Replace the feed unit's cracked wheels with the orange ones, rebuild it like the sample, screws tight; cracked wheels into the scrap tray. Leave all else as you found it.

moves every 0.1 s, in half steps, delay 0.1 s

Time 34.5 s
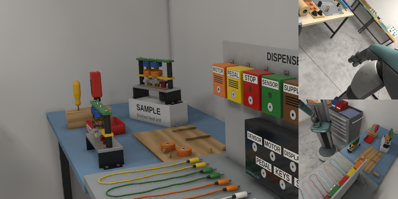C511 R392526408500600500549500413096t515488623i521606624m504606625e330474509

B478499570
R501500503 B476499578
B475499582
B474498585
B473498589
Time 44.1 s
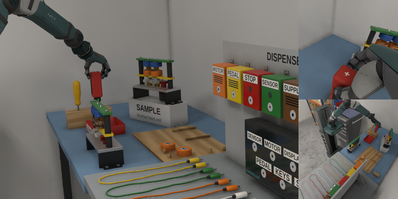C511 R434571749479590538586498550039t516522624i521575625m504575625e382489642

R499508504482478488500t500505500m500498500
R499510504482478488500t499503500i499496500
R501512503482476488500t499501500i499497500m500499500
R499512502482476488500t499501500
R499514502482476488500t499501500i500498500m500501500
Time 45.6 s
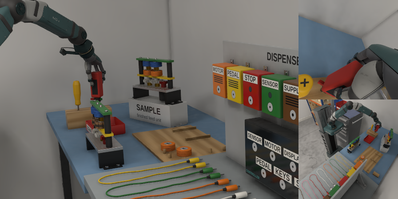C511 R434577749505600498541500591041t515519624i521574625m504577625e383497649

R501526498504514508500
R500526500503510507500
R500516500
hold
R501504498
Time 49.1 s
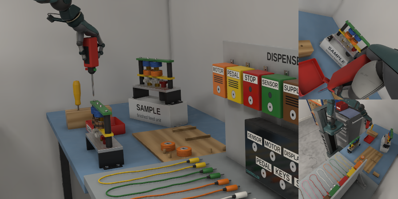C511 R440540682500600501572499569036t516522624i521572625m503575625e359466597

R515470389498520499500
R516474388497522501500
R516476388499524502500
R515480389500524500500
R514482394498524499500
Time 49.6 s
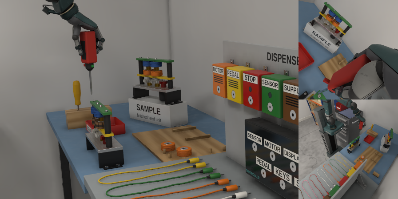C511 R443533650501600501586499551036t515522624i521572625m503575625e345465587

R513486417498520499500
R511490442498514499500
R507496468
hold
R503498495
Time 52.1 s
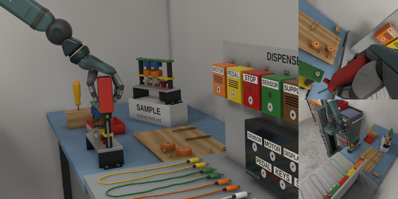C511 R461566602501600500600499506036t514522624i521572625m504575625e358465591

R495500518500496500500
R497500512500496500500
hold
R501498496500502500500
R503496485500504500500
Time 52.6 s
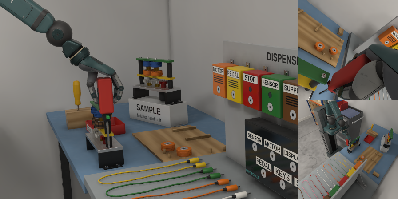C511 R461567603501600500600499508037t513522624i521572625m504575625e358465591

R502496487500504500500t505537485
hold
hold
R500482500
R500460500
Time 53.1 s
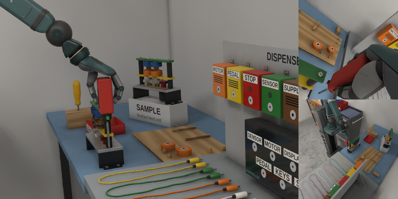C511 R461565602501600500600499506036t515522624i521572625m504575625e357465591

R501432503
R498410506500498500500
R499398509
R498398513500498500500
R498414525502494501500
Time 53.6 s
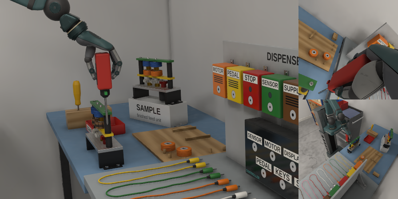C511 R461543604501600501600499508036t515522624i521572625m504575625e347465590

R494436537502492501500
R492468543503492499500
R494494542503492499500
R496510527
R499516509
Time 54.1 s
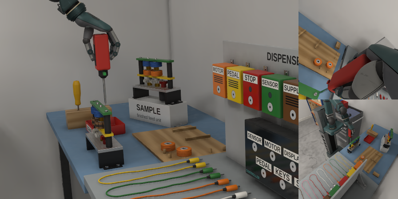C511 R459536613501600502599499514036t515522624i521572625m504575625e345465590

R499510502
hold
hold
hold
R501504498
R502510497
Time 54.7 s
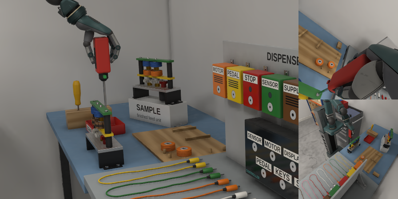C511 R459537613501600502599499514036t515522624i521572625m504575625e346465590

R501512496
R499510497
R498506499
R500502500
hold
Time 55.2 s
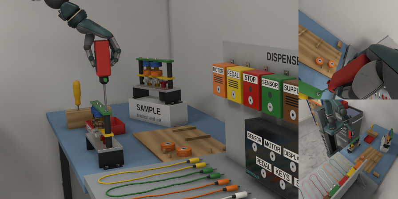C511 R460540613501600502599499514036t515522624i521572625m504575625e346465590

hold
R500506500
R500510500
R500512500
R500516500
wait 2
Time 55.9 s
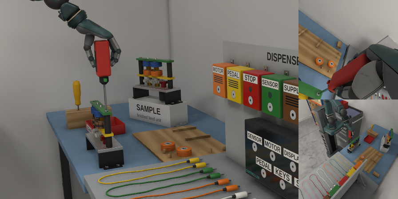C511 R460540613502600502599498514036t515522624i521572625m504575625e347465590

hold
hold
hold
hold
R500512500
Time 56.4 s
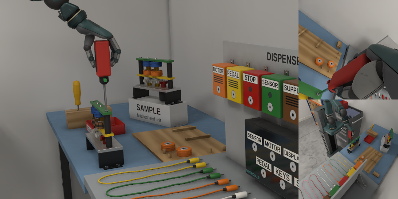C511 R460540613502600502599498514036t515522624i521572625m504575625e347465590

hold
hold
hold
hold
hold
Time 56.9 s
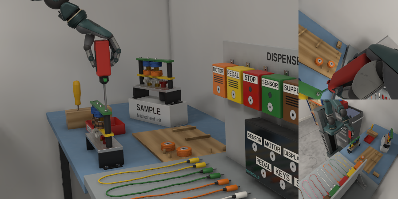C511 R460540613502600502599498514036t515522624i521572625m504575625e347465590

R500512500
hold
hold
hold
hold
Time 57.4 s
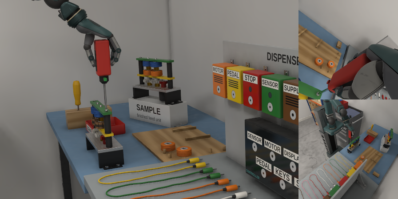C511 R460539613502600502599498514036t515522624i521572625m504575625e347465590

hold
hold
hold
hold
hold
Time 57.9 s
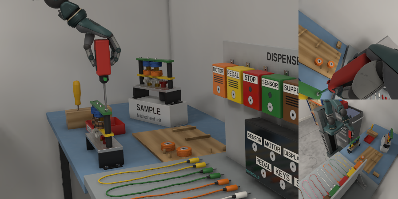C511 R460539613502600502599498514036t515522624i521572625m504575625e346465590

hold
hold
hold
hold
hold
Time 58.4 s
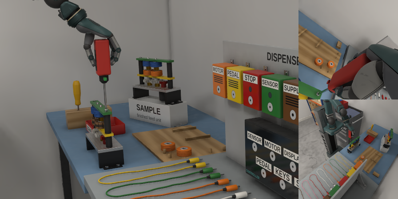C511 R460539613502600502599498514036t515522624i521572625m504575625e346465590

hold
hold
R499508502
R499498502
R500492500
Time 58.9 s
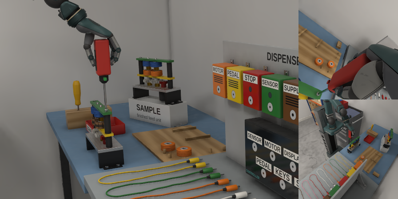C511 R459539613501600502599498514036t515522624i521572625m504575625e346465590

R500488500
R502488501
R504494501
R509498501
R512498501
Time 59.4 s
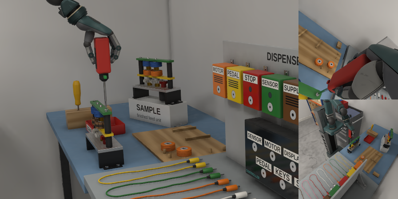C511 R460538613501600502599499514036t515522624i521572625m504575625e347465590

R513496502
R513496502
hold
R502498501
hold
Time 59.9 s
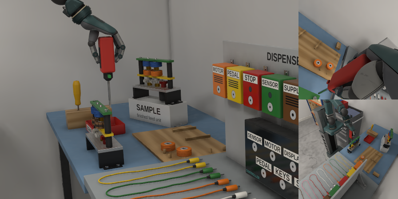C511 R463537613501600502599499514036t515522624i521572625m504575625e349465590

hold
R497490508500498500500
R492482519500494500500
R481484543500488500500
R469492566500480500500
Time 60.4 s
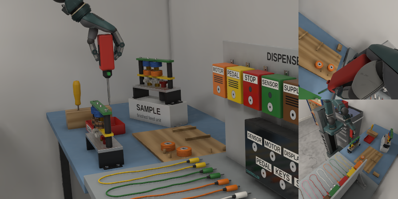C511 R460535620501600502598499520036t515522624i521572625m504575625e348465590

R463496583500476500500
R457496592500474500500
R456498596500472500500
R456498596500472500500
R458498594500474500500
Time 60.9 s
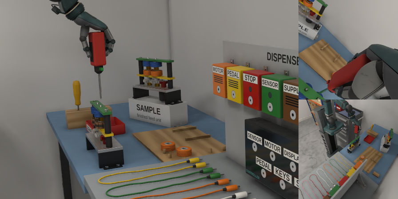C511 R451535641501600501591499542036t515522624i521572625m504575625e347465589

R461498590500476500500
R469502571500480500500
R477506548501488498500
R488510525501494498500
R494512508
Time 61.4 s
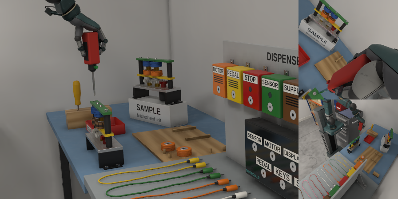C511 R445536656502600501584498555036t515522624i521572625m504575625e349465589

R498508503
hold
hold
Rt502537486
hold
hold
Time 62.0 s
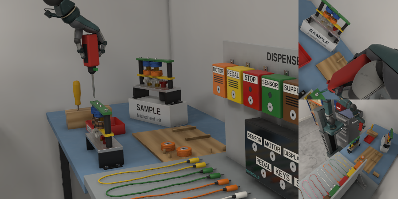C511 R444537657501600501584498555036t515522624i521572625m504575625e350465589

R501506498
R501512498
R500512500
R500508500
R498504499
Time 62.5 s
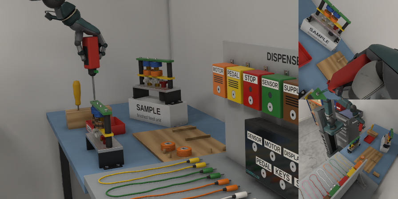C511 R444540657501600501584498555036t514522624i521572625m504575625e350465590

hold
hold
R501506498
R501510498
R500514500
R500516500
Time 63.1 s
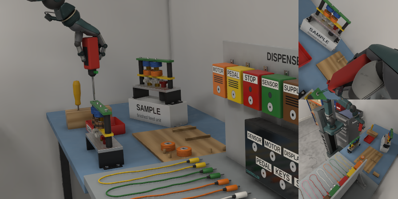C511 R444540656502600501584498555036t514522624i521572625m504575625e350465590

hold
R500514500499500502500
hold
hold
hold
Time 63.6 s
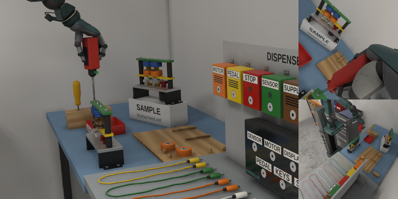C511 R444540656502600501584498555036t514522624i521572625m504575625e350465590

hold
hold
hold
R500514500
hold
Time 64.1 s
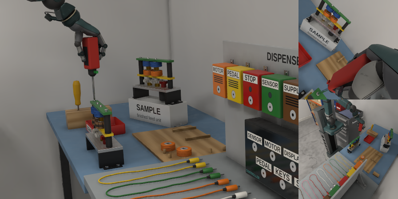C511 R444540656502600501584498555036t514522624i521572625m504575625e350465590

hold
hold
R500514500
hold
hold
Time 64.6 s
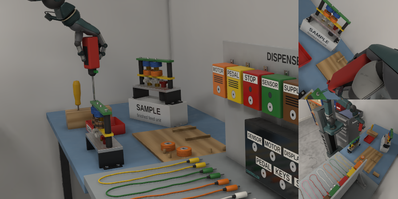C511 R444540656502600501584498555036t514522624i521572625m504575625e350465590

hold
hold
hold
hold
Rt505538486m501486496
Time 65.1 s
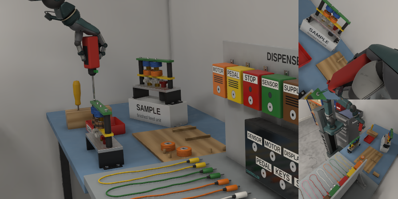C511 R444539656502600502584498555036t514522624i521572625m504575625e350465590

hold
hold
hold
hold
hold
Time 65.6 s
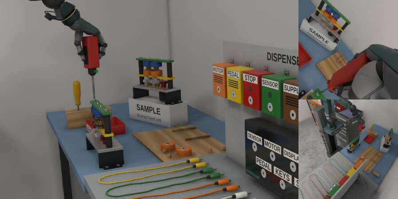C511 R444539656502600501584498555036t516522624i521572625m504575625e350465590

hold
hold
hold
hold
R500508500
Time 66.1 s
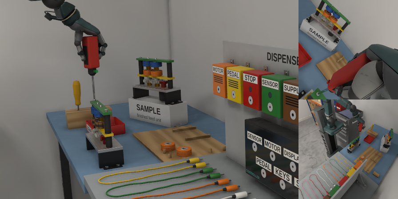C511 R444539656502600501584498555036t516522624i521572625m504575625e350465590

R500500500
R500494500
R500490500
R502490501
R503494502
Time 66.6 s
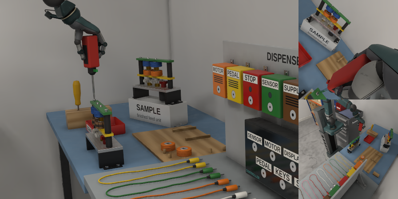C511 R445538656501600501584498555036t516522624i521572625m504575625e350465590

R507498504
R510498507
R512496508
R510496507
R507498504
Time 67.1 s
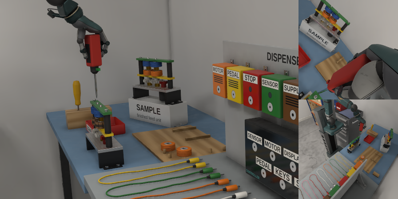C511 R447538658501600501584499555036t516522624i521572625m504575625e352465591

R502498501
hold
hold
R500488507500498500500
R497480522500496500500
R491488549500490500500
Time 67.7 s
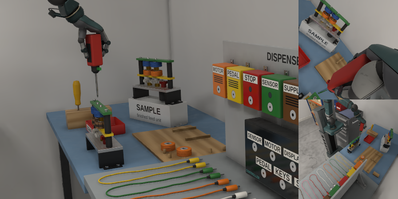C511 R447535661501600501583498556036t516522624i521572625m504575625e353465592

R487504576500484500500
R486516592500482500500
R483524600500480500500
R481528603500480500500
R481528603501482498500
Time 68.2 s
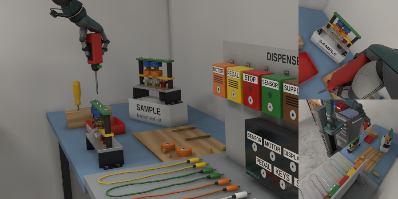C511 R444539681501600500573499568036t516522624i521572625m504575625e363467602

R482528604503484499500
R481528603502484501500
R480530605500484500500
R480528605501484498500
R481528603503486499500
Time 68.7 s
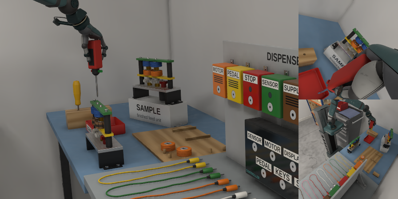C511 R440547708500600500562500578036t516522624i521572625m504575625e373472618

R482528601503488499500
R481528603502488501500
R481528603500488500500
R481526599501488498500
R484524591503490499500
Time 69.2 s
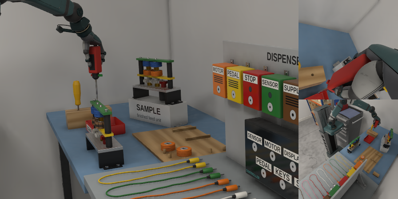C511 R436556738500600500551500586036t516522624i521572625m504575625e379484637

R489518570503494499500
R493512546503496499500
R495502521
hold
R498496499500500500500
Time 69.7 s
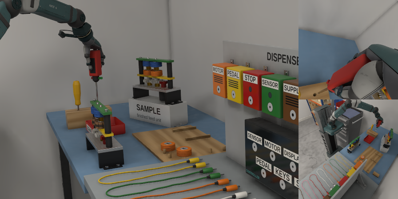C511 R434559749500600501549499587036t516522624i521572625m504575625e381491645

hold
R500498500
hold
R500500500
R499510497
R499522497
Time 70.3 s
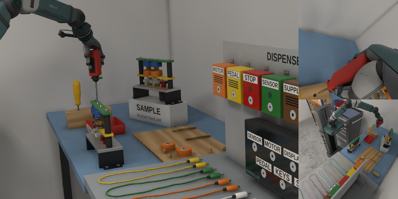C511 R434560749500600501549499587036t516522624i521572625m504575625e381492645

R499528497
R500530500501498498500
R500528500
R498528499500500500500
R499536497
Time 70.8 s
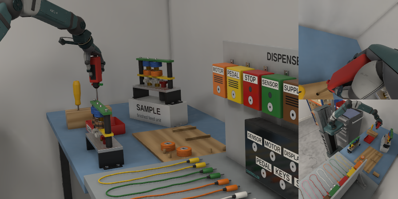C511 R434568749501600501548498588036t516522624i521572625m504575625e382493646

R501548498
R500550500
R500544500
R499530497
R501522498t503530491i500481495m500489498
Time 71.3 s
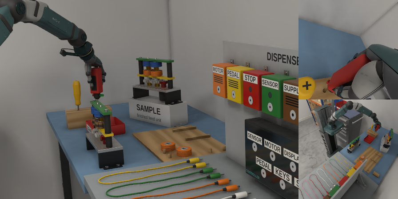C511 R434581749501600501548499588036t516522624i521572625m504575625e383497649

R500510500t501510498i500493499m500496499
Rt500499500i500501500m500501500
Rt500497500i499503500m500503500
Rt500496500i500505500m500505500
Rt499489500i500510500m500511500
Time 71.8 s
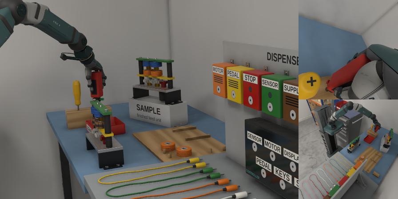C511 R434582749501600501548499588042t516519624i521575625m504577625e384497649

Rt499491500i500508500m500507500
Rt499495500i500504500m500501500
hold
hold
R501482498t500497500i500503500m500503500
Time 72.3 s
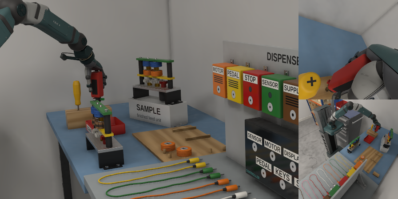C511 R434582749501600501548499588057t515511624i521583625m504583625e384497649

R500462500t500506500i500495500m500495500
R500434500i500495500m500495500
R499414497t500506500
R501406496t500503500i500498500m500499500
R502414487t501515498i500490499m500495499
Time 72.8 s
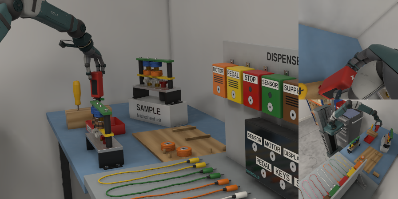C511 R434564749501600501548498588048t515516624i521579625m504579625e382492645

R507442461499504502500t500505500i500496500m500498500
R512472433499510502500t501516497i500488498m500492499
R516492409502512501500t500493501i500504501m500500501
R516500398502514501500
R520504393499514502500i500507501
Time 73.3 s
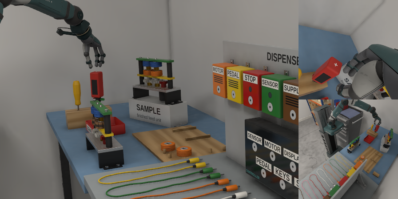C511 R437556727500600502557498582040t516520624i521575626m504575626e378480631

R520506393499516502500m500502500
R520508393499516502500
R520508393499518502500
R520510393499518502500
R520510393499518502500
